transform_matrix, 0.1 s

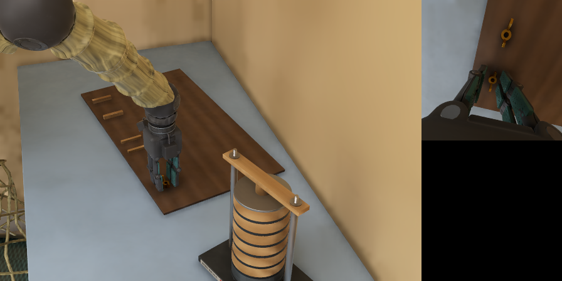R 644 -166 36, -1 1 -100, 91 42 -1, 30. Base. Camera 693 -1276 942, 5 81 -58, 100 -6 0
matrix: -0.418 0.909 -0.011 0.644 0.909 0.418 0.007 -0.166 0.011 -0.007 -1.000 0.036; gripper: 0.030
base: 0.000 0.000 0.000

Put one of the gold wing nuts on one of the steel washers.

matrix: -0.417 0.909 -0.011 0.646 0.909 0.418 0.007 -0.166 0.011 -0.007 -1.000 0.030
